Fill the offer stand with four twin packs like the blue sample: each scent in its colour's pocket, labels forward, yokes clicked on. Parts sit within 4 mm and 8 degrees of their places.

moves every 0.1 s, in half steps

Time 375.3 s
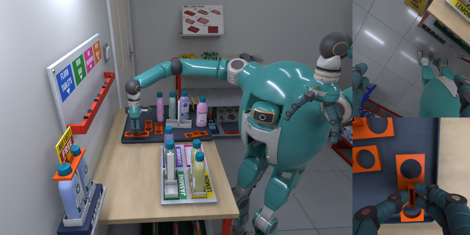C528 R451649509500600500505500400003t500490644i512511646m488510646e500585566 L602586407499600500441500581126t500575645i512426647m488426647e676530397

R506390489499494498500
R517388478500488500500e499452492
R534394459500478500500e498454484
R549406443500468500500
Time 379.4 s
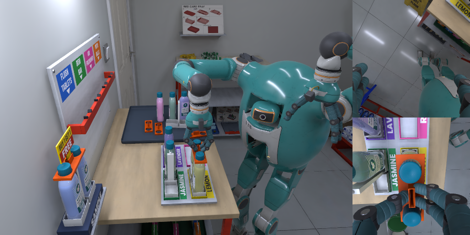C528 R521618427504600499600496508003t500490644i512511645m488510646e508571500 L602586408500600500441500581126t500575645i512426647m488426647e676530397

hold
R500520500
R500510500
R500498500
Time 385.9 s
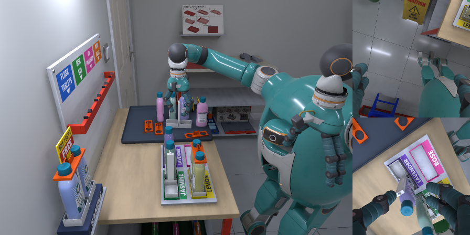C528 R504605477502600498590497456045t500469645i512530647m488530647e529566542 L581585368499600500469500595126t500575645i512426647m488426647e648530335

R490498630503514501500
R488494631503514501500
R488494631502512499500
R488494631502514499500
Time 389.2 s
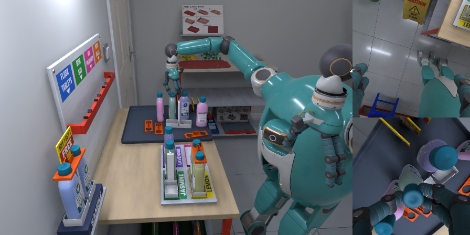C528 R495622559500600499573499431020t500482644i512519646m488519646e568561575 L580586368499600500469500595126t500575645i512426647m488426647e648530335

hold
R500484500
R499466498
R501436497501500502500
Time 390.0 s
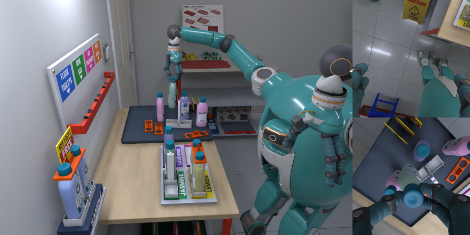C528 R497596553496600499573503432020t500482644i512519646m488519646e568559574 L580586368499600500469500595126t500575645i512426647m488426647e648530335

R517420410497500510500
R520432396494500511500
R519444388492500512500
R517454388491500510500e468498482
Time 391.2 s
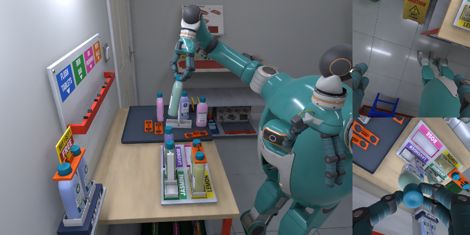C528 R505572484481596479572499431020t500482644i512519646m488519646e541556554 L580586368499600500469500595126t500575645i512426647m488426647e648531335

R498486383487498501500
R496492379490498497500
R495492376494500496500
R492498368498500494500e455482389
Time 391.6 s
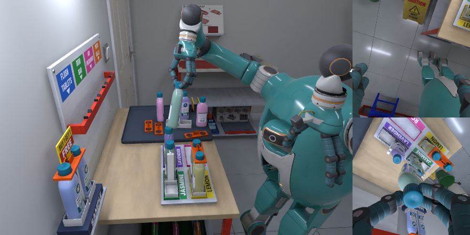C528 R505570458483595473573493432020t500482644i512519646m488519646e530554535 L580586368499600500469500595126t500575645i512426647m488426647e648531335

R488506363502500495500
R487516366508500493500m500478491
R484532375512500491500
R484548403513500491500
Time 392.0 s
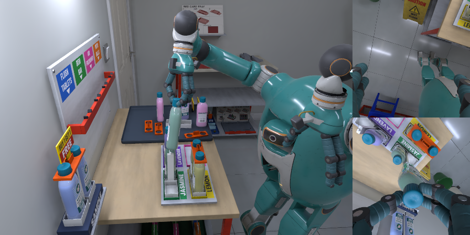C528 R502575426491598480572493431020t500482644i512519646m488519646e523552506 L580586368499600500469500595126t500575645i512426647m488426647e648531335

R484566431513500491500
R480592454515500490500e492532435
R476612466518500487500e493544443
R480614476517500487500e493552453
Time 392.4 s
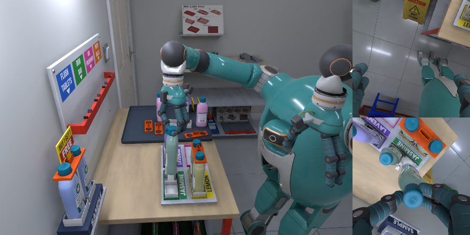C528 R498596416500600493572495430020t500482644i512519646m488519646e522559489 L580586368499600500469500595126t500575645i512426647m488426647e648531335

R487602482512500491500e493550466
R492574490507500495500e495536482
R497546497
R500518500
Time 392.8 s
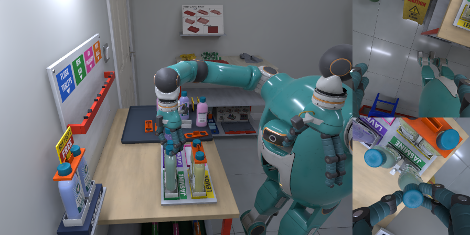C528 R497611414503600498571496430020t500482644i512519646m488519646e521567484 L580586368499600500469500595126t500575645i512426647m488426647e648531335

hold
R500498500
hold
hold
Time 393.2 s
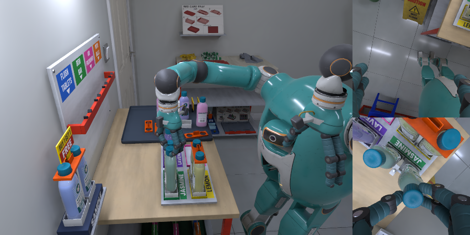C528 R497611414503600497571496430020t500482644i512519646m488519646e521568484 L580586368499600500469500595126t500575645i512426647m488426647e648531335

R501502508
R501508515500498500500
R500514511
R501518502
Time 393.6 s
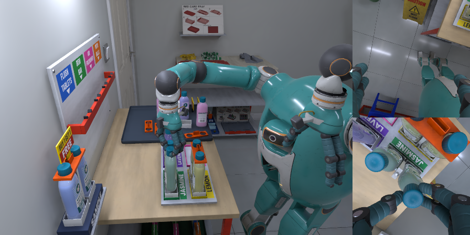C528 R497613416503600497572496431020t500482644i512519646m488519646e520569487 L580586368499600500469500595126t500575645i512426647m488426647e648531335

R500522500
R500524500
R500522500
R502518499
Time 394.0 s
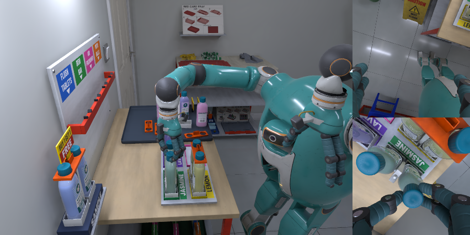C528 R497619416503600498572496431020t500482644i512519646m488519646e519572487 L580586368499600500469500595126t500575645i512426647m488426647e648531335

hold
R500502500
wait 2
Rt500513495i500489496m500488496
Rt500499500i500499500m500499500
Rt500499500i500501500m500501500
Rt500498500i500503500m500503500
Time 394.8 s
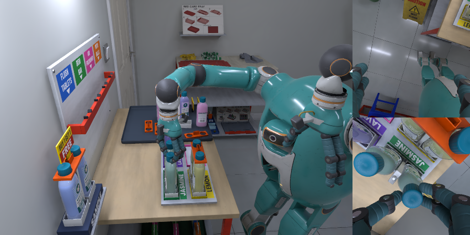C528 R497619416503600497572496431024t500479644i512520646m488520646e519572487 L581586368499600500469500595126t500575645i512426647m488426647e648531335

hold
hold
R500492500t500493500i500507500m500507500
R500478500t500492501
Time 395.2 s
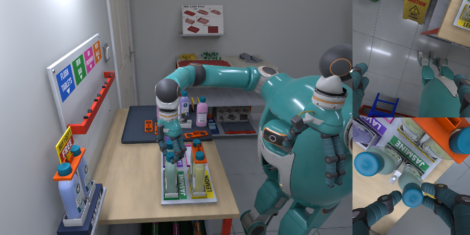C528 R497619416503600498572496431029t500477644i512523646m488523646e519572487 L580586368499600500469500595126t500575645i512426647m488426647e648531335

R501462504t500492501i500507500m500507500
R502452512
R503450535m500503500
R507456564e497474565
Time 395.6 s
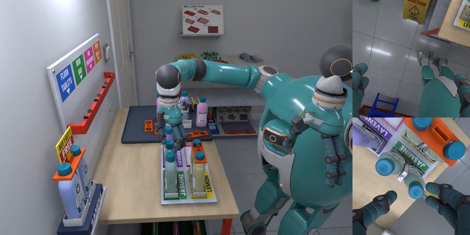C528 R497608422503600497572496431043t500469645i512530646m488530646e520568490 L581586368499600500469500595126t500575645i512426647m488426647e648531335

R510468593e497482593
R512482615e503492613
R516492625500500500500
R517498627
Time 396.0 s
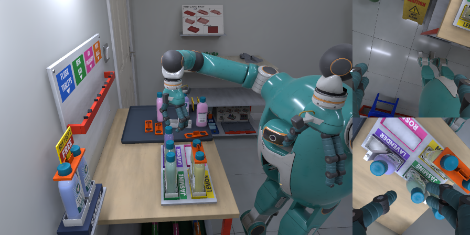C528 R499604443502600497572497431044t500469645i512530646m488530646e520565514 L580585368499600500469500595126t500575645i512426647m488426647e648530335

R514502625502500499500
R514502625
R515502627
R515502627502500499500e560492606
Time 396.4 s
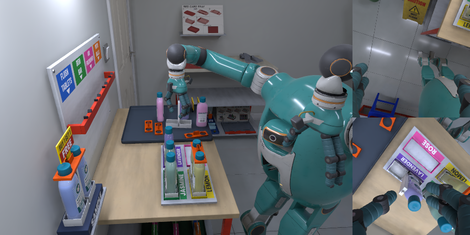C528 R502605474501600497572497431044t500469645i512530646m488530646e528566540 L580586368499600500469500595126t500575645i512426647m488426647e648530335

R516502625e568490598
R516502625e576490591
R514502625503500501500e584488584
R514500625e591486574
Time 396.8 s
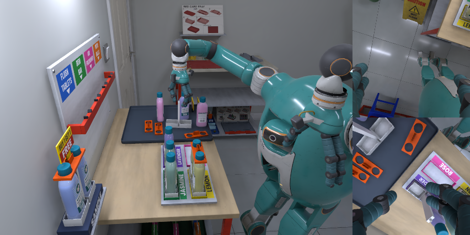C528 R505605502500600498572499431044t500469645i512530646m488530646e545564561 L580585368499600500469500595126t500575645i512426647m488426647e648531335

R515502627e596482566
R515504627
R514500625
R514502625502500499500
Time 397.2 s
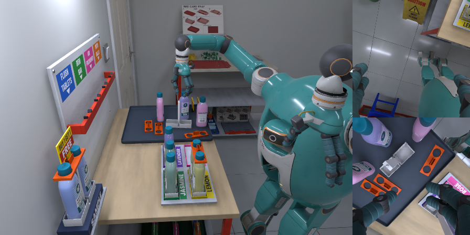C528 R508606530500600498572499431044t500469645i512530646m488530646e565560573 L581586368499600500469500595126t500575645i512426647m488426647e648531335

R514504625
R516504625503500501500
R513510613
R510522593
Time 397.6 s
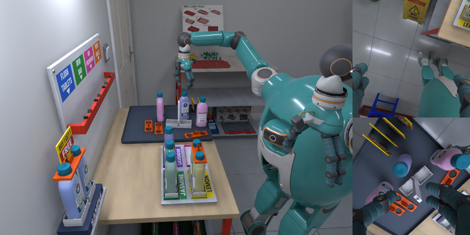C528 R511607553500600499572499431044t500469645i512530646m488530646e581555577 L581586368499600500469500595126t500575645i512426647m488426647e648531335

R507530564
R504530533
R501522513
hold
